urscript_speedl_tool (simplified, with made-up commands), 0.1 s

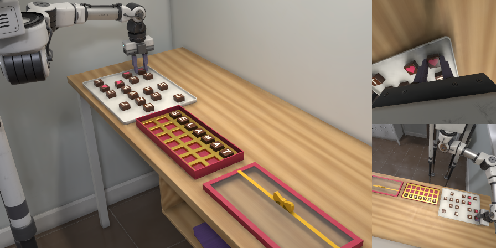R -207 680 1640, 1 100 1, 91 -1 42, 29. Base. Camera 706, -2 50 87, 100 4 0

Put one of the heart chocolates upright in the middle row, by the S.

speedl(in_tool([-0.055, -0.009, -0.094, 0.01, -0.01, 0.22]), a=5)
rq_move(192)
set_base([0.000, 0.000, 0.00])
